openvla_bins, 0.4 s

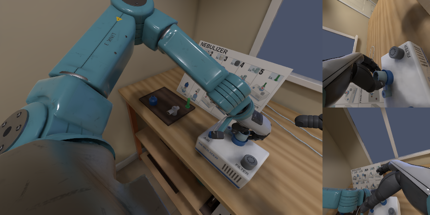R 239 -4 202, -47 -21 86, 84 -38 37, 96, tips 15 -12 123, 21 106 124, 4 106 125. L 266 83 451, 13 42 90, -96 -19 22, 27, tips 16 -26 124, 24 -68 125, 6 -69 125. Base. Head 53 42. Camera 495, 0 -74 -67

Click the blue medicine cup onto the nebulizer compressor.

128 128 128 128 128 128 255 128 128 128 128 128 128 128 128 128 128 133 133 128 128 128 34 128 128 128 128 128 128 128 128 128 128 128 128 128 128
